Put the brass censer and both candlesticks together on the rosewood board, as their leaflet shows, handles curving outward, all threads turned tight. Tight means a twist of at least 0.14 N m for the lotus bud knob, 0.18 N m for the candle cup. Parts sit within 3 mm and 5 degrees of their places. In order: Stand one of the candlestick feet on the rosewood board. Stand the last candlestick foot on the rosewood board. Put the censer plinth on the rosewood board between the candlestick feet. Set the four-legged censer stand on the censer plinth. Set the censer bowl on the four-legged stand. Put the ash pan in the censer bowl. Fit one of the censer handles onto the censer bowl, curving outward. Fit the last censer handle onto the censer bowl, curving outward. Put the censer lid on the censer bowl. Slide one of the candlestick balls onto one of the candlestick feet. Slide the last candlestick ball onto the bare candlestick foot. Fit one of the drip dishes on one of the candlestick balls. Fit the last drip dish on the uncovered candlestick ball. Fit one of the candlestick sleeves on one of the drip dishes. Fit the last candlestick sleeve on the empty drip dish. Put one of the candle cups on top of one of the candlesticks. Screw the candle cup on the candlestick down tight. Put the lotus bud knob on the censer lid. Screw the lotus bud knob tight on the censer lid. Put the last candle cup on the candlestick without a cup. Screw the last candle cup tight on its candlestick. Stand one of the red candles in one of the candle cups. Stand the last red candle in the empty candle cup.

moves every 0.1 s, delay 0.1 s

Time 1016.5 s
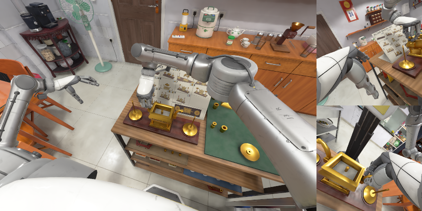C550 R491622353501600499468499405005t516538635i526560636m507557635r489546562e552553318 L410617370544589512445538426104t509510633i525388635m506387635r489387631e373610263

Rt497508497m500498499
Rt497508498
Rt497508498
Rt497508498
Rt499504499i499497499m500499500
Rt500500499i500499500m500499500
Rt500499500i500501500m500501500
hold
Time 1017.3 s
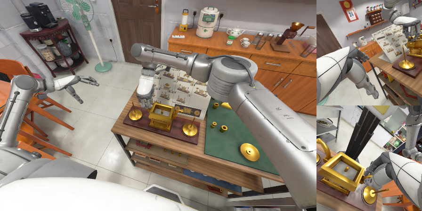C550 R491622353501600499468499405006t516537634i526561636m507557636r489546562e552553318 L410617370544589512445538426104t509510633i525388635m506387635r489387631e373610263

Rt500499500i500501500m500502500
Ri500501500m500502500
Rt499495500i500506500m500506500
Rt499493500i500509500m500511500r500499505
Rr500498507
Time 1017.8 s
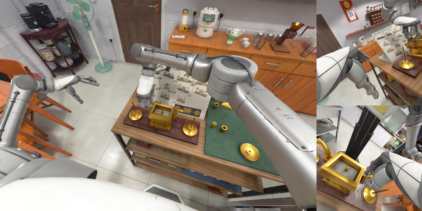C550 R491622353501600499468499405014t516533635i526565636m507562636r489546562e552553318 L410617370544589512445537426104t509510633i525388635m506387635r489387631e373610263

Rt500498500i500504500r500498507
Rt500501500r500499505
hold
R501496498
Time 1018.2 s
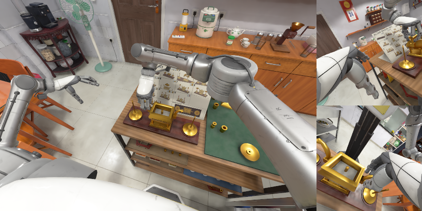C550 R491622353501600499468499405024t515530635i526571636m507570636r489543570e552553318 L410617370544589512445537426104t509510633i525388635m506387635r489387631e373610263

R501490498
R501483498
R501477498
R501477498e496486501
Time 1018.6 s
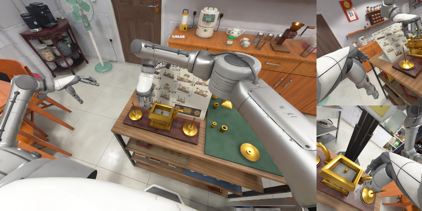C550 R491616353501600499468499405024t515531635i526571636m507570636r489543571e554550318 L410617370544589512445538426104t509510633i525388635m506387635r489387631e373610263

R501482498
R501488498
R500493498
hold
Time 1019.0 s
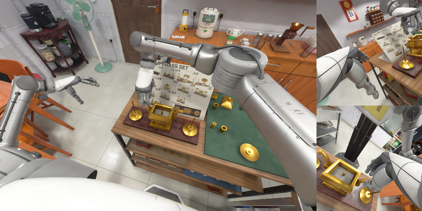C550 R491611353501600499468499405024t515531635i526571636m507570636r489543571e554547318 L410618370544589512445538426104t509510633i525388635m506387635r489387631e373610263

hold
R501499498
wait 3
R502488498t500498500i500502500m500502500
R506477498500502500500t499495500i500505500m500506500
